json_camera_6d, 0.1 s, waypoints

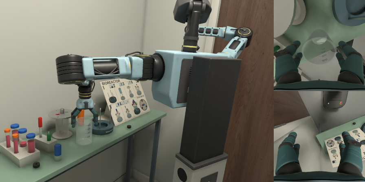R 324 -174 1353, -8 97 24, -86 6 -51, 112, tips 19 -66 131, 19 66 131, -19 66 131, -19 -66 131. L -267 162 1049, -7 97 24, 92 -3 40, 97, tips 19 57 131, 19 -57 131, -19 -56 131, -19 57 131. Base. Camera 546, 8 -97 -24
{"right": {"position": [0.324, -0.174, 1.353], "rotation": [0.508, 0.247, -0.825, -0.858, 0.059, -0.511], "gripper": 0.112, "thumb": [0.019, -0.066, 0.131], "index": [0.019, 0.066, 0.131], "middle": [-0.019, 0.066, 0.131], "ring": [-0.019, -0.066, 0.131]}, "left": {"position": [-0.267, 0.162, 1.049], "rotation": [-0.390, -0.252, 0.886, 0.918, -0.029, 0.396], "gripper": 0.097, "thumb": [0.019, 0.057, 0.131], "index": [0.019, -0.057, 0.131], "middle": [-0.019, -0.056, 0.131], "ring": [-0.019, 0.057, 0.131]}, "base": [0.000, 0.000, 0.000]}

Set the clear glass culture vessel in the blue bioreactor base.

{"right": {"position": [0.324, -0.174, 1.353], "rotation": [0.508, 0.248, -0.825, -0.858, 0.059, -0.511], "gripper": 0.112, "thumb": [0.019, -0.066, 0.131], "index": [0.019, 0.066, 0.131], "middle": [-0.019, 0.066, 0.131], "ring": [-0.019, -0.066, 0.131]}, "left": {"position": [-0.268, 0.162, 1.049], "rotation": [-0.390, -0.253, 0.885, 0.918, -0.029, 0.396], "gripper": 0.072, "thumb": [0.019, 0.044, 0.131], "index": [0.019, -0.043, 0.131], "middle": [-0.019, -0.043, 0.131], "ring": [-0.019, 0.043, 0.131]}, "base": [0.000, -0.001, -0.001]}
